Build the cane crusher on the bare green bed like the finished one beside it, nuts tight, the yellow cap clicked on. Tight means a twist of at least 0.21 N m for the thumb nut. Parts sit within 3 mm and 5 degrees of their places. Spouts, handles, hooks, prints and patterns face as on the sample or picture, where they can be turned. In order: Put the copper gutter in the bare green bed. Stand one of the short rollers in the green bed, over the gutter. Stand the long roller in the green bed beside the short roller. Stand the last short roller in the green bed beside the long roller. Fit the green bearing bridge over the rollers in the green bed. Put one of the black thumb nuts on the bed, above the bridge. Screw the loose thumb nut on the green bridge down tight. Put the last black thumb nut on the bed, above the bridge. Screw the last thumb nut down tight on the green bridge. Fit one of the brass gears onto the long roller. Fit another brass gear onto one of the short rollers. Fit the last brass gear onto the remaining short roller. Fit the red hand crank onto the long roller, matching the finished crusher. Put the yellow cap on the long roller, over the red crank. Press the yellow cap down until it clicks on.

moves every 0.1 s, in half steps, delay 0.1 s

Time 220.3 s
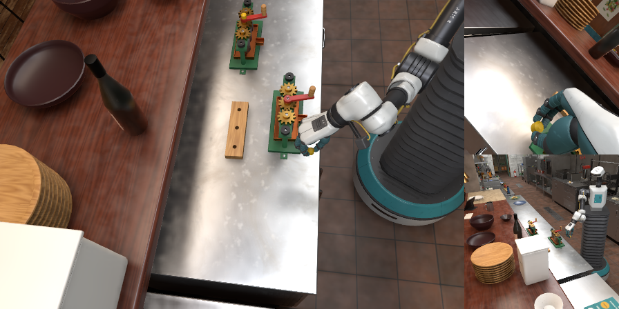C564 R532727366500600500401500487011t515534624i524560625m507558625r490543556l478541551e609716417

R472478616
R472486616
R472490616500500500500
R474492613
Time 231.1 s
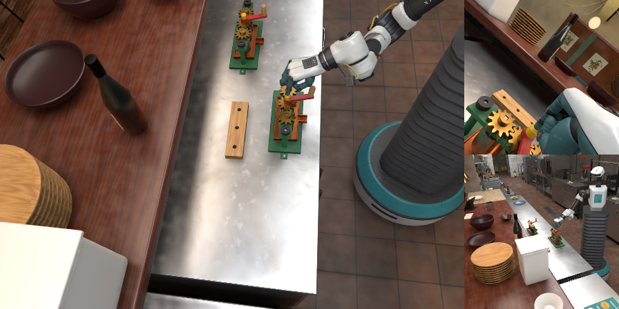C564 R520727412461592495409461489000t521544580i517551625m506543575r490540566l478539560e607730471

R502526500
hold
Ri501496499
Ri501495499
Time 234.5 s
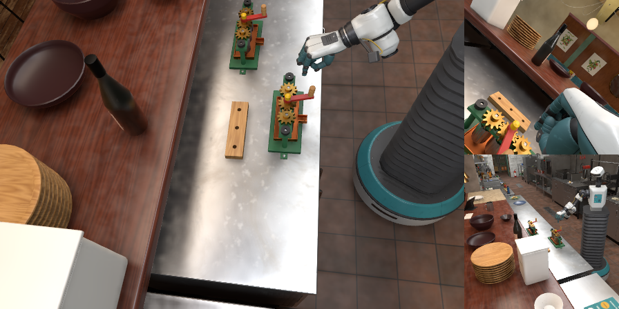C564 R533710417463593496408463489000t520544592i516559627m506543582r490539570l478538561e602726476

Rt495449533i503544498m498555544r497544552l497525546
Rt497455514i502527496m499552528r498561540l492560537
Rt498473500i504515497m500536508r499551516l492560515
Rt499489497m500518499r500526501l499535498
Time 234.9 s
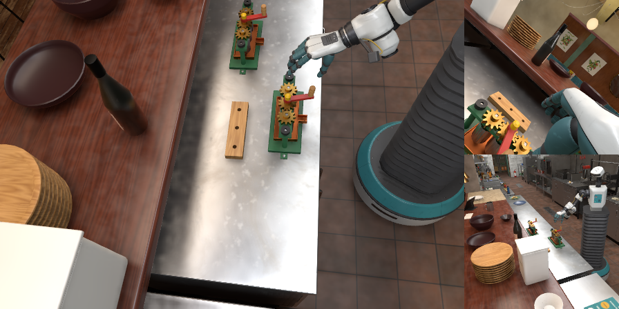C564 R533710417463593496408463489092t516492624i519602625m504597626r488594624l471589609e602726476

Rt500495499i502504499m500509499r500513498l501513495
Rl502506497
Rl500505497
Rl500503498
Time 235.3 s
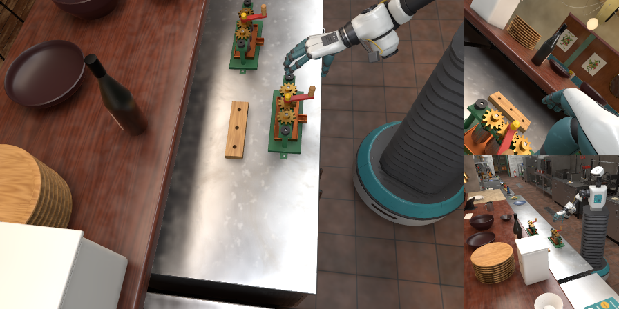C564 R533710417463593496408463489096t515488623i521606624m504606625r488607622l472603603e602726476

hold
hold
hold
hold
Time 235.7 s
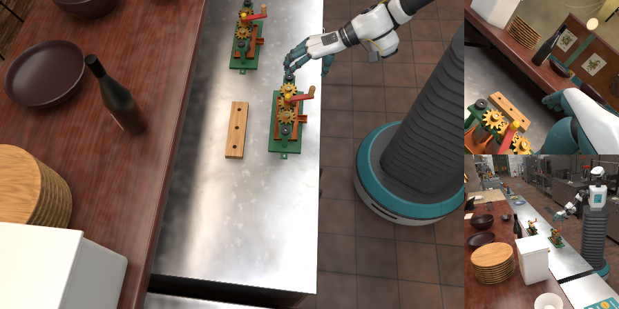C564 R533710417463593496408463489096t516488623i521606624m504606625r488607622l473601604e602726476

hold
hold
hold
hold
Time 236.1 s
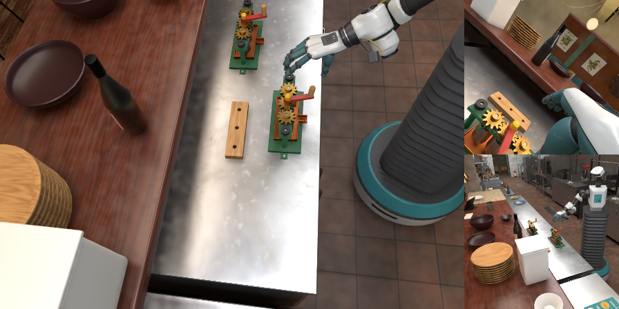C564 R533710417463593496408463489096t516488623i521606624m504606625r488607622l473601604e602726476

done
